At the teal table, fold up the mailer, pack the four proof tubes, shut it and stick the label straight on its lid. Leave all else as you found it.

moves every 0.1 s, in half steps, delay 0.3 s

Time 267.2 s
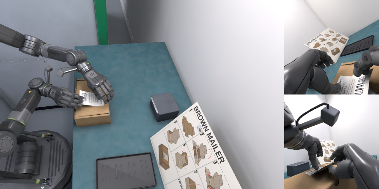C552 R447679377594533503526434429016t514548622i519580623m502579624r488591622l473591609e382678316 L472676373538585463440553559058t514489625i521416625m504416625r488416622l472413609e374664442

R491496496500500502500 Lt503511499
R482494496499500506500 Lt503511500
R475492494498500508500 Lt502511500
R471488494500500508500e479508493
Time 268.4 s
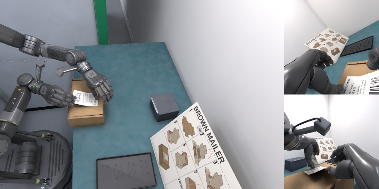C552 R439676375590543502533436430022t513544624i519584623m502579624r488591622l472592608e377680314 L471676373537585463439552559061t520492625i521416625m504416625r488416622l472413609e374664442

hold
hold
L500496502500504498500
L496480499502512498500
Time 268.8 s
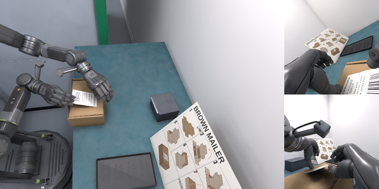C552 R438676375590543502532436430018t514548622i519584623m502579624r488591622l472592608e377680314 L471676373537585463439553559059t514490624i521416625m504416625r488415622l472413609e374664442

L487478495500532498500t497507500
L475482491500550500500t503498500
L468490489500560500500t505494501
R498498500500498500500 L468490487498560500500
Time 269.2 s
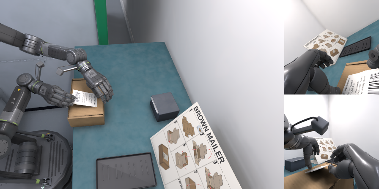C552 R438676375590543502532436430018t514549622i519584623m502579624r488591622l472592608e377680314 L471674373536585462443552563066t509497624i521416625m504416625r488415622l472413609e374663443

R498500498497496503500 L474500486498548500500t503496500
R499500496494492509500e486506489 L480510489498536500500
R499502496491488514500e477508483 L487524493500518500500
R499502496490486516500 L493530496
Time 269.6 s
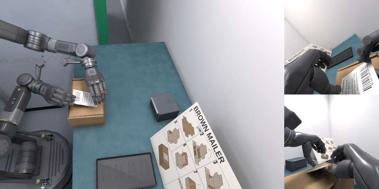C552 R438676375590543503533436431018t514549622i519584623m502579624r488591622l472592608e377680314 L464673370518585450471553580061t514492625i521416625m504416625r488415622l472413609e381657444

R498500498494490511500 L496522499
L498514500
Lt500505501
hold
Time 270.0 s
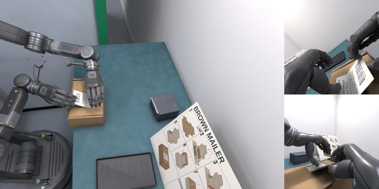C552 R438677375585552507545436438018t513549622i519584623m502579624r488591622l472592608e374681311 L462676369513585448481553582057t515488624i521416625m504416625r488415622l472413609e383657441

Lt500508501
R501498496497496505500 Lt499509500
R501498496491488514500 Lt499510500
R503498495485482521500 Lt499511500
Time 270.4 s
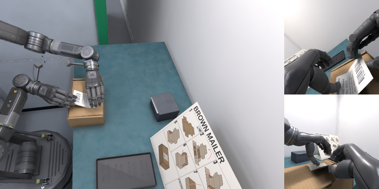C552 R438677375585553508545436438018t513549622i519584623m502579624r488591622l472592608e374682310 L462677370513585449481553583055t516486624i521416625m504416625r488415622l472413609e383657441

R503498495484478525500 Lt499511500
R503498495484478525500 Lt499512500
R503498497484478525500 Lt499513500
R505498497484480525500 L498512498
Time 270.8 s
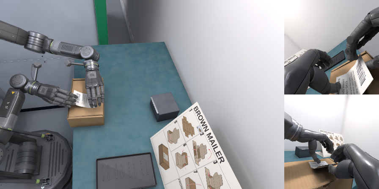C552 R438677375579560510555437446018t514549622i519584623m502579624r488591622l472592608e375682307 L462677369513585449481553583056t515486624i521416625m504416625r488415622l472413609e383657441

R505496497484480525500 Lt499514499
R504496499484478525500
R504496499484478525500 Lt499514499
R502498498485478523500 Lt499514500
